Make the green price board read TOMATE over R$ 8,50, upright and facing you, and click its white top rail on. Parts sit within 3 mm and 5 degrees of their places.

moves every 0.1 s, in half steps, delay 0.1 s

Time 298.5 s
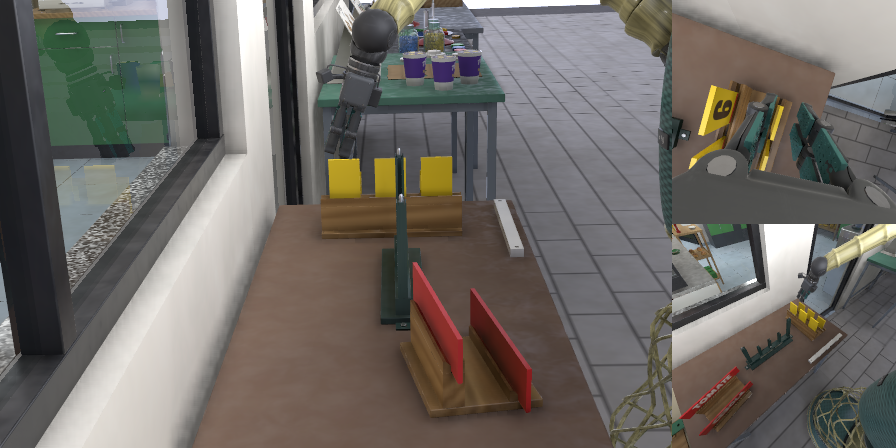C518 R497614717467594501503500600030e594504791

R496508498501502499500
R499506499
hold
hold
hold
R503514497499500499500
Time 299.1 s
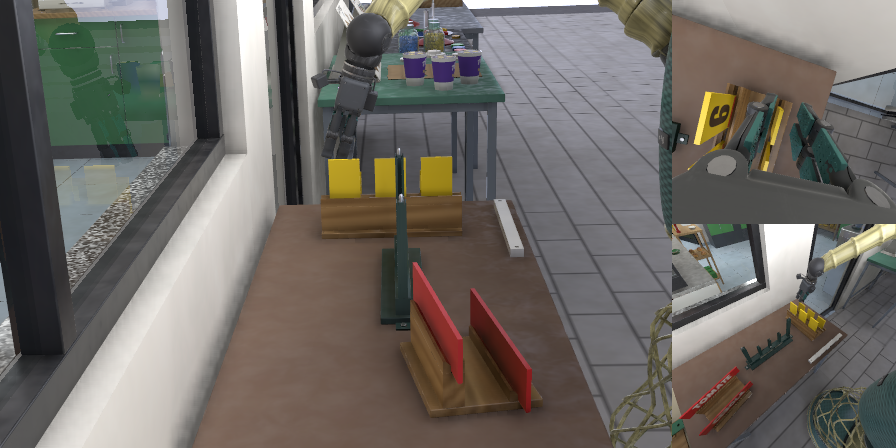C518 R496616717469595502505499600030e591505789

R503528497
R501536499
R501534499499500501500
R501526499
R501516499
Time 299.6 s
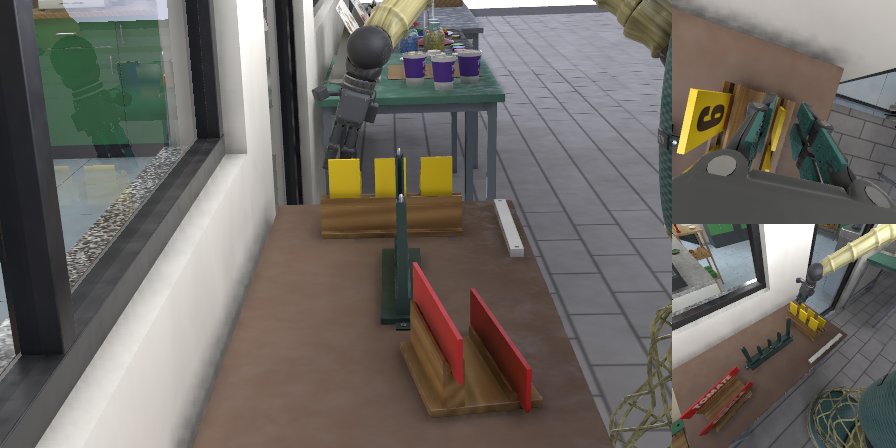C518 R497623717469595501505500600030e589508789

R500508500
hold
hold
R500498500500500500470
hold
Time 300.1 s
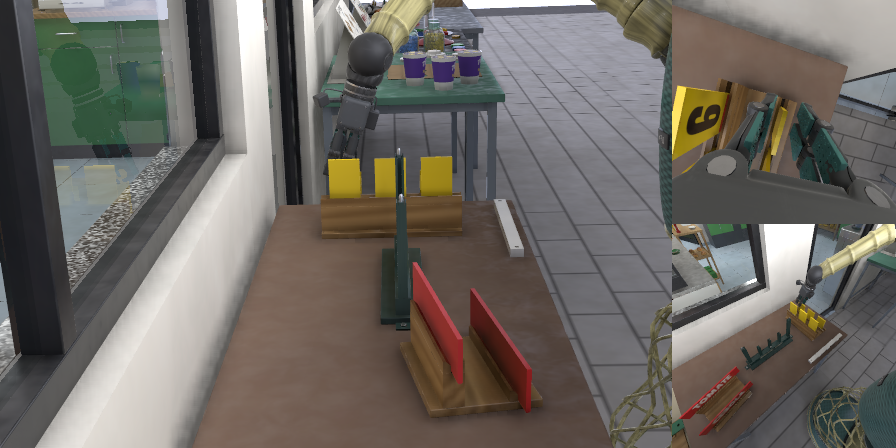C518 R497625717469595501505501600030e588509789

R501500499
R501500499
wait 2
R500496500
R500478500
R500452497
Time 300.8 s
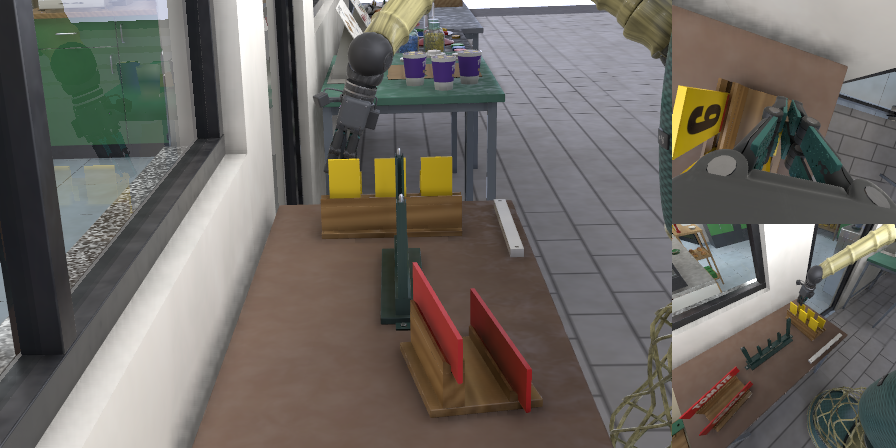C518 R497625717469595501505501600005e588509789

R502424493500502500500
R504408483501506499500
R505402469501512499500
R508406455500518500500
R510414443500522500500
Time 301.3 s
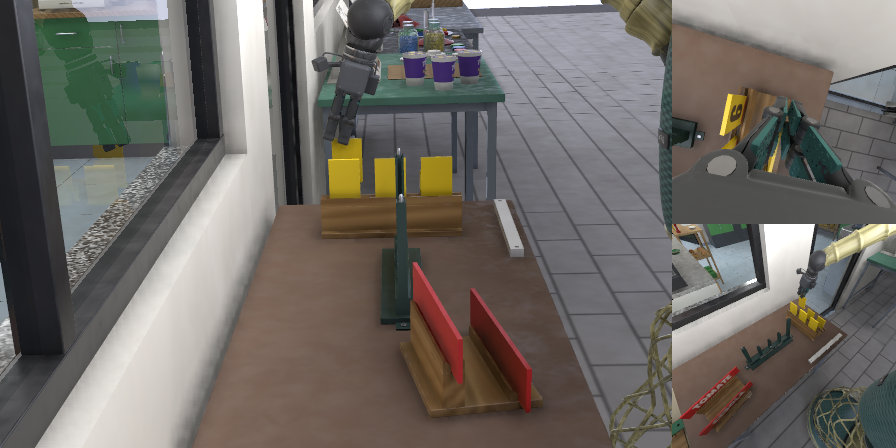C518 R498605714469595502509500600005e594501788

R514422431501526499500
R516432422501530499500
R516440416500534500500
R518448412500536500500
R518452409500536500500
